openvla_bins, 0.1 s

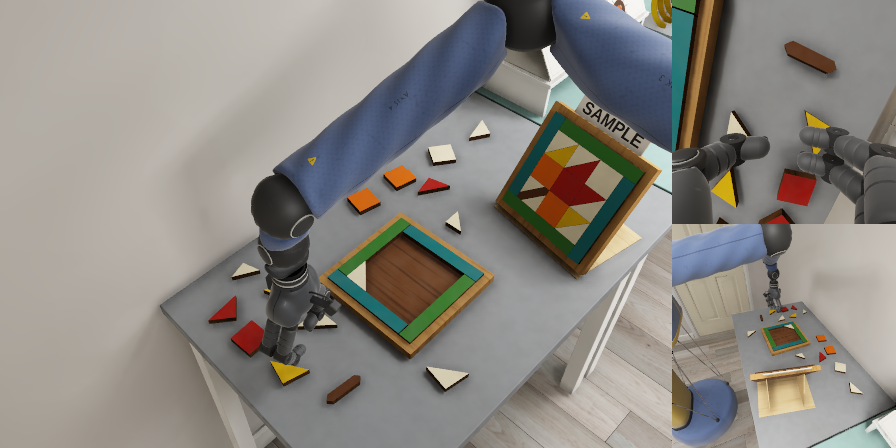R -61 203 1158, 6 67 74, -53 65 -54, 30, tips 0 -27 159, 15 25 160, -15 26 160. Base. Camera 1045, -6 -67 -74

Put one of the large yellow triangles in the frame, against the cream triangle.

121 138 124 127 116 117 50 128 128 128 128 128 128 128 128 128 128 128 128
